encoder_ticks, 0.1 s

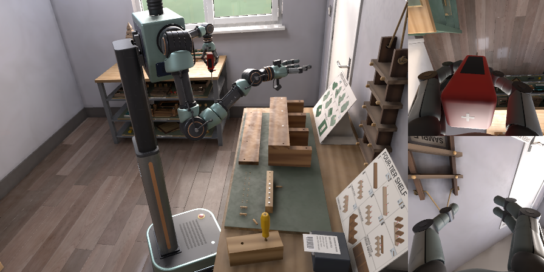R joints -5 14 128 0 -32 -82, 590 -268 1309, 100 2 1, -2 99 -11, 64, tips 0 -41 146, 12 40 147, -12 40 147. L joints 22 54 64 50 -96 -55, 463 622 1095, 1 -3 -100, -82 57 -3, 35, tips 0 24 144, 12 -28 146, -12 -28 146. Torso joints 932. Base. Camera -171 -1414 1784, 22 83 -51, 95 -31 -10
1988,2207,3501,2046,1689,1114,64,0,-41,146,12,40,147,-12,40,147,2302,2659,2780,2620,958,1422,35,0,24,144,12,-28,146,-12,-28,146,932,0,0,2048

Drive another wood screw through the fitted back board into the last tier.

1987,2200,3499,2032,1689,1138,64,0,-41,146,12,40,147,-12,40,147,2300,2661,2783,2622,957,1423,20,0,-8,128,12,1,135,-12,1,136,932,0,0,2048
